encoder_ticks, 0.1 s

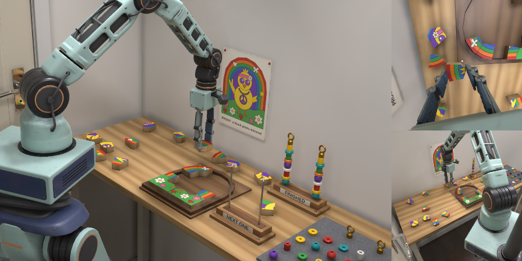R joints 41 44 14 93 -13 45 -98, 489 -283 92, 0 0 -100, -97 24 0, 49. Torso joints 382. Base. Camera -1116 -807 848, 87 30 -39, 34 -94 4
2519,2543,2203,3103,1898,2564,931,49,382,0,0,2048

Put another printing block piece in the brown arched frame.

2575,2522,2202,3144,1898,2545,886,44,382,0,0,2048
